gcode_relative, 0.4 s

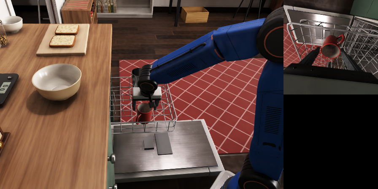R 857 -62 600, 24 -25 -94, 72 70 0, 95. Camera 344 615 1398, 48 -60 -64, -76 -64 4

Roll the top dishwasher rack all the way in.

G91 G1 X-21.6 Y-19.3 Z43.8 A0.0 B-0.1 C3.0 S55.5
